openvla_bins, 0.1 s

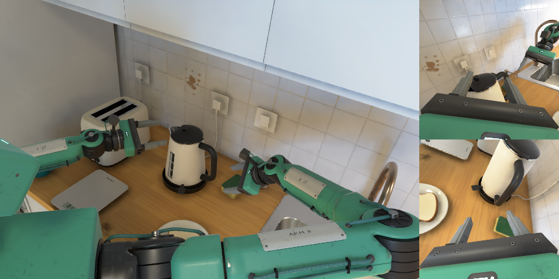R 72 131 1045, -61 21 76, 31 -83 47, 75. L -161 -23 1029, 92 -17 36, 33 84 -43, 68. Camera 1777, 7 -81 -58

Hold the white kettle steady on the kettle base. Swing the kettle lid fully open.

129 128 138 119 127 148 167 131 129 135 118 119 110 151
